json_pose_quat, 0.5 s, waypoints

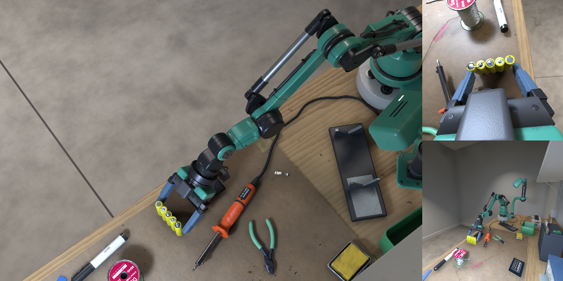R 410 369 30, 46 55 -70, 77 -64 0, 69. Camera 220 814 1341, 10 -42 -90, -99 -14 -4
{"arm": {"position": [0.410, 0.369, 0.030], "rotation": [0.164, -0.834, -0.391, -0.352], "gripper": 0.069}}

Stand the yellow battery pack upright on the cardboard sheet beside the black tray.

{"arm": {"position": [0.410, 0.369, 0.028], "rotation": [0.164, -0.834, -0.391, -0.354], "gripper": 0.076}}
